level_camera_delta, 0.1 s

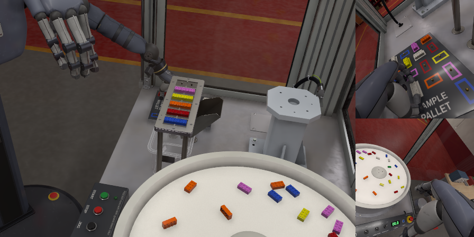R -154 340 588, 0 100 0, 68 0 -73, 96, tips 15 -12 123, 21 106 124, 4 106 125, -13 107 122, -28 104 102. L 34 985 1336, -3 100 -9, -99 -1 14, 16, tips 17 -25 107, 18 -67 108, 6 -45 63, -10 -43 56, -22 -42 51. Base. Camera 1721, 4 62 78, 100 -6 0

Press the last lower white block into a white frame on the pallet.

R501500500 L499505500500500500485t501492497i501510496m500500500r500500500l500500500 B500500500
